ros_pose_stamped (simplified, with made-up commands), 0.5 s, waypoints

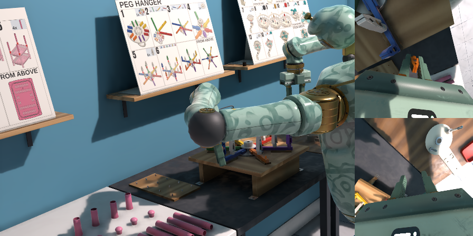R 468 -263 191, 1 -1 -100, -54 -84 0, 40. L 425 276 121, -10 -14 -99, -78 63 -1, 18. Base. Camera -442 1325 610, 68 -69 -24, -72 -69 -9
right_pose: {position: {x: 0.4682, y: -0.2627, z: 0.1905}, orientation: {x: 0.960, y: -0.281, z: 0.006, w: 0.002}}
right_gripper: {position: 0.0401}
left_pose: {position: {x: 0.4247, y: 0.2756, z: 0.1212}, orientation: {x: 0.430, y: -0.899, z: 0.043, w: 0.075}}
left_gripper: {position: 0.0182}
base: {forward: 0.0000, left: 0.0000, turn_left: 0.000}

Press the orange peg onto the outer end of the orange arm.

right_pose: {position: {x: 0.4683, y: -0.2631, z: 0.1906}, orientation: {x: 0.960, y: -0.280, z: 0.000, w: 0.000}}
left_pose: {position: {x: 0.3569, y: 0.2037, z: 0.1443}, orientation: {x: 0.045, y: -0.996, z: 0.003, w: 0.083}}
left_gripper: {position: 0.0002}
base: {forward: -0.0001, left: -0.0003, turn_left: 0.000}
